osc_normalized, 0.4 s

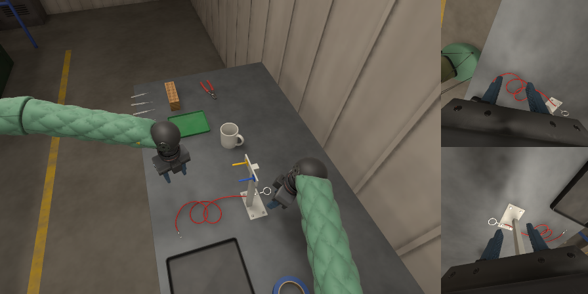R 847 -307 153, -3 30 -95, -100 1 3, 50. L 737 21 165, 0 0 -100, 91 -41 0, 50. Camera 427 -374 916, 52 35 -78, 54 -84 -1

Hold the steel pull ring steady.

[0.171, 0.127, -0.110, 0.071, -0.057, 0.420, 0.27, -0.145, -0.253, -0.159, 0.001, 0.003, 0.326, 0.27]
